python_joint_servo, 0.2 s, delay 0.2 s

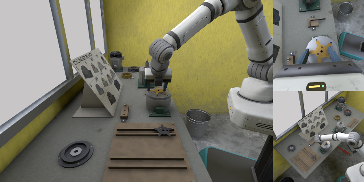R joints -45 36 89 -30 69 -55, 524 311 102, 20 -46 -86, -91 -41 1, 65. Torso joints 435. Base. Camera 321 922 369, 42 -81 -40, -89 -45 -1
arm.servo_j([-0.778, 0.632, 1.560, -0.524, 1.208, -0.958])
arm.gripper.move(0.065)
torso.move(0.435)
base.move(0.000, 0.000, 0.000)

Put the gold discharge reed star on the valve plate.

arm.servo_j([-0.779, 0.636, 1.571, -0.531, 1.189, -0.959])
arm.gripper.move(0.059)
